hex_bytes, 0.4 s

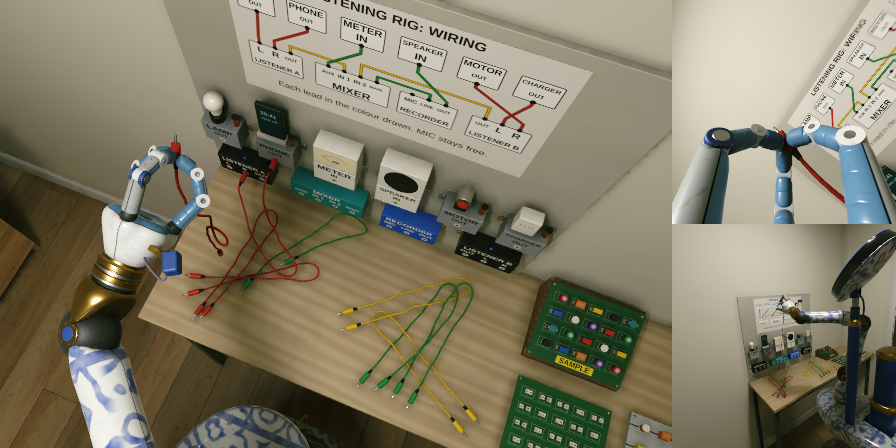R -189 605 342, 43 -38 82, 17 92 34, 8, tips 0 -9 131, 12 5 131, -11 6 132. Base. Camera 1282, 1 93 38, 100 -1 0

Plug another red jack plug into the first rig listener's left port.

7C76FA875800800800FFF800800800800800800800800800800800800
